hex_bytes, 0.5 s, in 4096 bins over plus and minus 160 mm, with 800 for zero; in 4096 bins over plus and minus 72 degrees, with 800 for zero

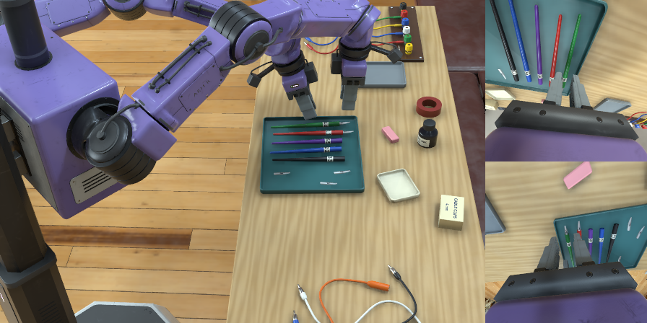R 176 994 1314, -7 100 0, -3 0 -100, 30. L 89 1019 1316, 31 95 -1, 3 0 100, 19. Camera 1074, -4 66 75, 100 6 0

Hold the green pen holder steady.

7F980080D800800800AD181A80285A800800800CC2
